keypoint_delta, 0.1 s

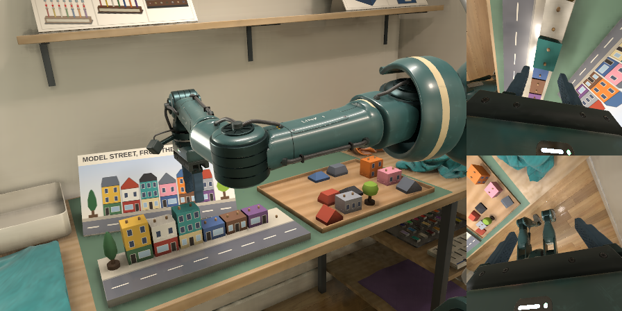R 722 192 1034, -12 99 -1, 99 12 4, 110. L -118 366 824, 0 100 0, -43 0 90, 55. Base. Camera 1290, -2 32 95, 100 7 0

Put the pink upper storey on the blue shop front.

R500500500 L548496525501500499501500499 B500500500
